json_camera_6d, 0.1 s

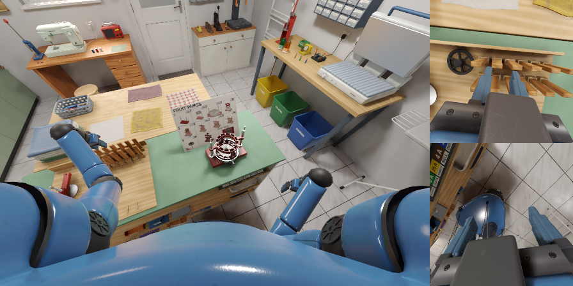R 402 258 735, 0 56 83, 94 29 -19, 94. L -639 17 800, -9 27 96, 96 -24 16, 34. Base. Camera 1704, 0 -56 -83
{"right": {"position": [0.402, 0.258, 0.735], "rotation": [0.351, -0.776, 0.523, 0.936, 0.293, -0.195], "gripper": 0.094}, "left": {"position": [-0.639, 0.017, 0.800], "rotation": [-0.274, -0.931, 0.239, 0.957, -0.241, 0.159], "gripper": 0.034}, "base": [0.000, 0.000, 0.000]}

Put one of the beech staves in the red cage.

{"right": {"position": [0.402, 0.258, 0.734], "rotation": [0.351, -0.776, 0.523, 0.936, 0.292, -0.195], "gripper": 0.094}, "left": {"position": [-0.679, 0.025, 0.803], "rotation": [-0.332, -0.921, 0.204, 0.935, -0.293, 0.198], "gripper": 0.034}, "base": [0.000, 0.000, 0.000]}
